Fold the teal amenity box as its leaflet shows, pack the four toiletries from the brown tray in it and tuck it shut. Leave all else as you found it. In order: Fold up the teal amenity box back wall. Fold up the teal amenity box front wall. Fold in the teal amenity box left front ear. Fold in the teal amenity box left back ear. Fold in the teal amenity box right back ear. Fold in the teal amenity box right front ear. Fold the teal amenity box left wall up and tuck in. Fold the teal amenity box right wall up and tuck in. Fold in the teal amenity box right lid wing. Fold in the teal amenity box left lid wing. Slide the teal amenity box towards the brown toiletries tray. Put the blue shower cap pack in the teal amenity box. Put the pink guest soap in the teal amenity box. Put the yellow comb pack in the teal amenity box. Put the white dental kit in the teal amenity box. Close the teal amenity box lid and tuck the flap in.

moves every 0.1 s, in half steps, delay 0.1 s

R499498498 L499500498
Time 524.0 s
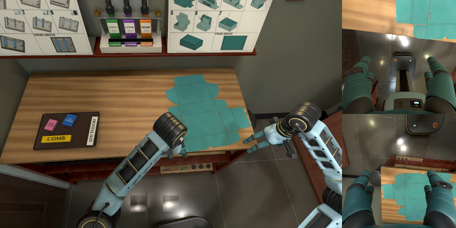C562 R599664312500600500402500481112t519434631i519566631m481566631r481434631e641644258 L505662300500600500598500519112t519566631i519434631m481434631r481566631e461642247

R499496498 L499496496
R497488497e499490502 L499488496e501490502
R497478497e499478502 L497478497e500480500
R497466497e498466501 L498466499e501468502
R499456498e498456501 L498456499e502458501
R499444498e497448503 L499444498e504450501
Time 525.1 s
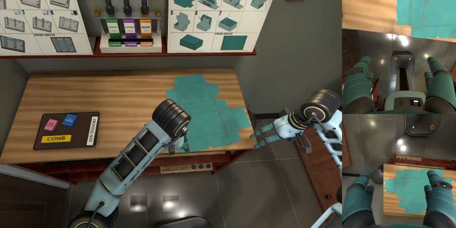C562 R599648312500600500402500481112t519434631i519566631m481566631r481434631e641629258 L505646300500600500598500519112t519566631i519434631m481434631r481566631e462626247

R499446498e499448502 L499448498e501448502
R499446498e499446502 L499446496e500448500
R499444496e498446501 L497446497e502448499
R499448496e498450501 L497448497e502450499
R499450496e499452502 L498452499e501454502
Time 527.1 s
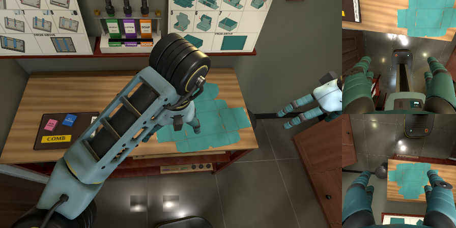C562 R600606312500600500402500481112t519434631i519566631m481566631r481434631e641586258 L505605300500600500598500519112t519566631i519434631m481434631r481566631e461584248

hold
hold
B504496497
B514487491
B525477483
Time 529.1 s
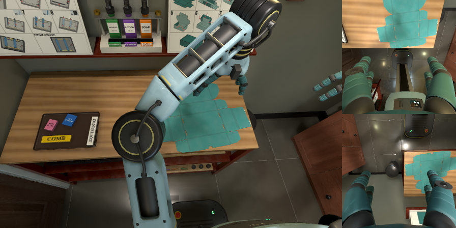C562 R635606334500600500400500493112t519434631i519566631m481566631r481434631e669586275 L540605333500600500600500507112t519566631i519434631m481434631r481566631e489584286

L499500498499500498500
L508504500499498490500
L518508499499494480500e485506500
L528510497495488466500e474508496
R497498497 L540508494492482453500e466510494
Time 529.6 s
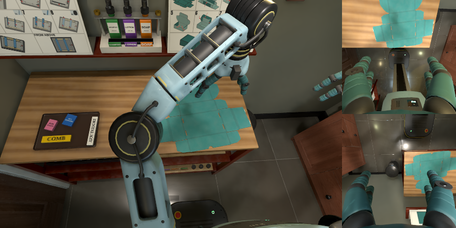C562 R635606333500600500400500493112t519434631i519566631m481566631r481434631e669586275 L542605333507600499599493509112t519566631i519434631m481434631r481566631e488584286

L549502491486476439500e455516493
L559490489479468427500e446522491
L563474488470458415500e434528486
L560452493457448404500e427534480
L548426502442438395500e423536473
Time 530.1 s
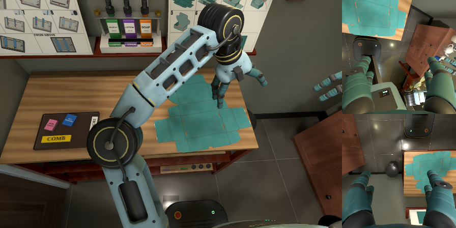C562 R635606333500600500400500493112t519434631i519566631m481566631r481434631e669586275 L556604331556583493579450535112t519566631i519434631m481434631r481566631e478588284

L525402518426428389500e419540467
L491388544408420383500e417544459
L447390574390414380500e415550450
L399410605375410375500e417554441
L349452628362408375500e421554434
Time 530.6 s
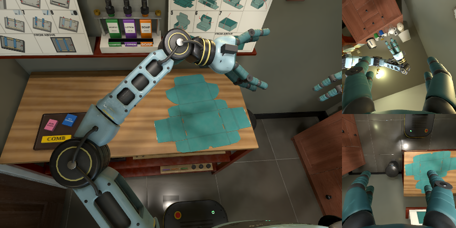C562 R635606333500600500400500493112t519434631i519566631m481566631r481434631e669586275 L557580340599511513492463593112t519566631i519434631m481434631r481566631e460595276

L308512636354408375500e428552428
L279584628349408378500
L274658600347406389500
L296726565358404415500
L342774535377412470500e481540474
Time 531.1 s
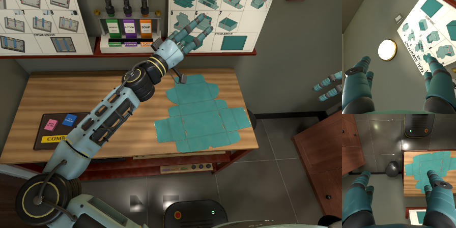C562 R634606333500600500400500493112t519434631i519566631m481566631r481434631e669586275 L513592369555491583459584536112t519566631i519434631m481434631r481566631e444606260

L398792514396436535500e505528519
L450774497411474581500e524518554
L483734482424506598500e537514571
L497694466431526594500e541518572
L503660454437534583500e542518566
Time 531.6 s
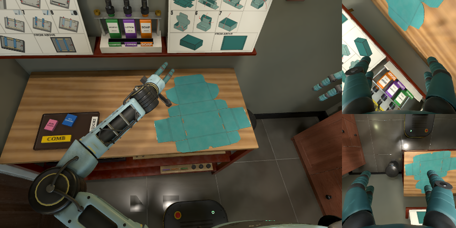C562 R634606334500600500400500493112t519434631i519566631m481566631r481434631e669586275 L495652371513561578430561464112t519566631i519434631m481434631r481566631e445613263

L505632449443538568500e536518553
L505606449450538554500e535516547
L505582455457532542500e531518540
L505558462467526531500
L503536472476518521500
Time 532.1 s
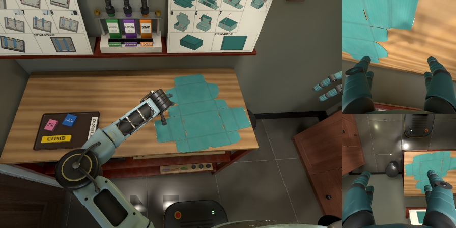C562 R634606333500600500400500493112t519434631i519566631m481566631r481434631e669586275 L495679361495588548404508474112t519566631i519434631m481434631r481566631e452617273

L502518483
hold
hold
hold
hold
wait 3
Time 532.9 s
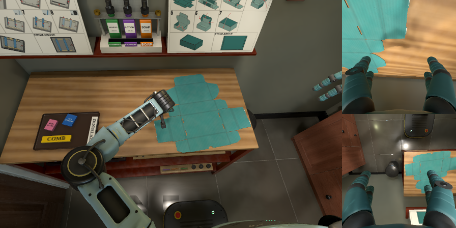C562 R634606333500600500400500493112t519434631i519566631m481566631r481434631e669586275 L495682358491591541402500479112t519566631i519434631m481434631r481566631e454618275

R482538527509498502500t500507500i500493500m500493500r500507500e495500505 L500502506498500501500t500493500i500507500m500507500r500493500
R468576558517496502500t500512500i500488500m500488500r500512500e493508514 L500506516t500488500i500512500m500512500r500488500
R457604579521496503500t500511500i500489500m500489500r500511500 L500512525496500499500t500489500i500512500m500512500r500488500
R456612584524496504500t500511499i500489499m500489499r500511499 L499514527496500499500t500489500i500511500m500511500r500489500
R455616582526496504500t500511500i500489500m500489500r500511500 L498516525494500500500t500489500i500511500m500511500r500489500
